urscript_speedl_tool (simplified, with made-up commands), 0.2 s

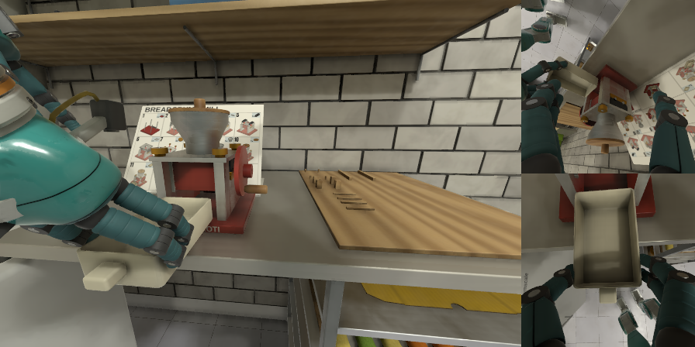R -141 123 168, 4 84 54, 100 1 -9, 84, tips 0 -53 145, 12 48 147, -12 49 146. L -299 -10 260, 37 91 21, -51 1 86, 126, tips 0 75 146, 12 -74 146, -12 -74 147. Base. Head -20 14. Camera 184, 0 24 97, 100 0 0

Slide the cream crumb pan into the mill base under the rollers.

right: speedl(in_tool([0.014, 0.007, 0.021, 0.01, -0.05, -0.02]), a=5)
right: rq_move(114)
right: set_thumb([0.000, 0.000, 0.000])
right: set_index([0.000, 0.000, 0.000])
right: set_middle([0.000, 0.000, 0.000])
left: speedl(in_tool([0.000, 0.000, 0.000, 0.00, 0.00, 0.00]), a=5)
left: rq_move(0)
left: set_thumb([0.000, 0.000, 0.000])
left: set_index([0.000, 0.000, 0.000])
left: set_middle([0.000, 0.000, 0.000])
set_base([0.000, 0.000, 0.00])
set_head([0.00, 0.00])
